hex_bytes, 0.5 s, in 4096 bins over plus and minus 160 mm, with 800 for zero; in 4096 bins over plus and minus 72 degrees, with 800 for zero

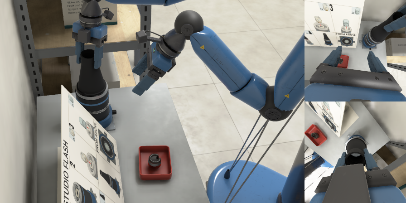R -172 771 1039, -8 98 -20, -92 0 38, 52. L -14 741 915, -57 82 -2, -4 0 100, 80. Camera 1029, 2 67 74, 100 -3 0

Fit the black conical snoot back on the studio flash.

7EF8208036F0800CDB8AB80180180080080080026B
